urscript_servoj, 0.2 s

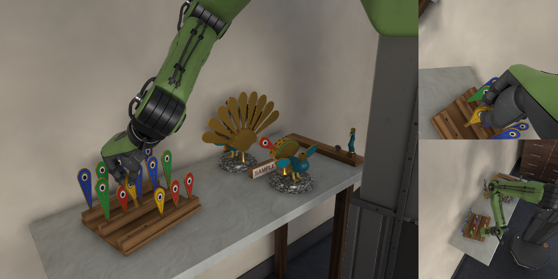R joints -45 59 121 -91 102, 204 -499 987, -22 -24 -94, 36 -92 15, 0, tips 15 38 124, 24 53 126, 7 53 125, -10 37 62. Torso joints 900. Base. Camera 512 86 1317, -64 -67 -37, -71 71 -6
servoj([-0.7831, 1.0381, 2.1035, -1.5854, 1.7889])
rq_move(255)
set_thumb([0.015, 0.038, 0.124])
set_index([0.024, 0.053, 0.126])
set_middle([0.007, 0.053, 0.125])
set_ring([-0.010, 0.037, 0.062])
set_torso([0.900])
set_base([0.000, 0.000, 0.0000])

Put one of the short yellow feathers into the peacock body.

servoj([-0.7813, 1.0575, 2.1773, -1.6763, 1.6574])
set_thumb([0.016, 0.049, 0.121])
set_index([0.023, 0.047, 0.124])
set_middle([0.006, 0.048, 0.122])
set_ring([-0.010, 0.036, 0.062])
set_base([0.000, 0.000, 0.0005])
